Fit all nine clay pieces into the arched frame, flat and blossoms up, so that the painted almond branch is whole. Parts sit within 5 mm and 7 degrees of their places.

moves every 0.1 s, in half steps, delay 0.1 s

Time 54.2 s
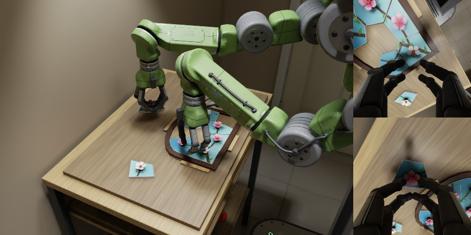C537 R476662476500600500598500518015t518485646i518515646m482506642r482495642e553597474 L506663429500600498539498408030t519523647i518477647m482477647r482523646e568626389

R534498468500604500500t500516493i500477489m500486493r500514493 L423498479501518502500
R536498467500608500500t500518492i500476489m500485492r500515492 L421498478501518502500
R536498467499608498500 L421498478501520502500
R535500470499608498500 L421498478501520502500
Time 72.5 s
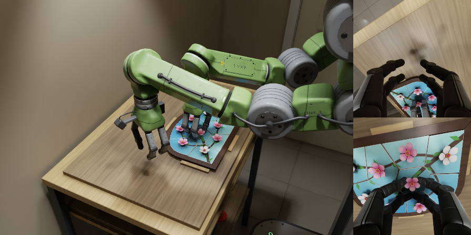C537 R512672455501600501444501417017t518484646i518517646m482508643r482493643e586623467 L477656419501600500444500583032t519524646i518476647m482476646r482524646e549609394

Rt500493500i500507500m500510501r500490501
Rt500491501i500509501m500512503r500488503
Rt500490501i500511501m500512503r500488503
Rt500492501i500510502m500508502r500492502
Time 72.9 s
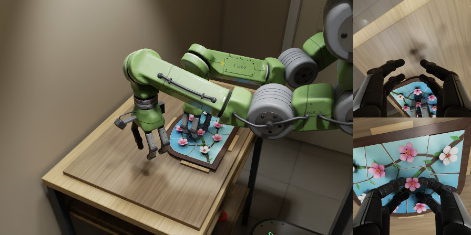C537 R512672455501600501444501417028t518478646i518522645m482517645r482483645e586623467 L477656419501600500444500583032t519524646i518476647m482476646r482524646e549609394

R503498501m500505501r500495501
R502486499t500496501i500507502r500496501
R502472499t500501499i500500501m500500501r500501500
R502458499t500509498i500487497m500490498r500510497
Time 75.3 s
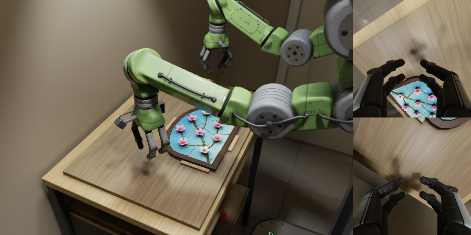C537 R533656530500600500402500480032t518476647i518524646m482524646r482476647e594617490 L477656419501600500444500583032t519524646i518476647m482476646r482524646e549609394

hold
hold
hold
hold
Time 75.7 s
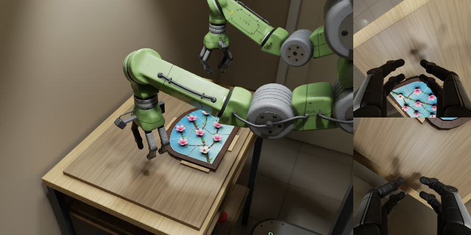C537 R533656530500600500402500480032t518476647i518524646m482524646r482476647e594617489 L477656419501600500444500583032t519524646i518476647m482476646r482524646e549609394

hold
hold
hold
hold
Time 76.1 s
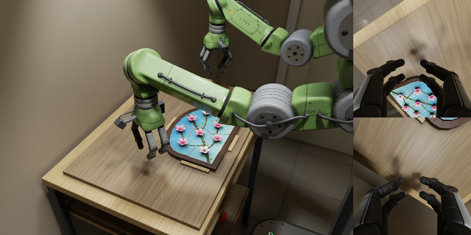C537 R533656530500600500402500480032t518476647i518524646m482524646r482476647e594617489 L477656419501600500444500583032t519524646i518476647m482476646r482524646e549609394

done
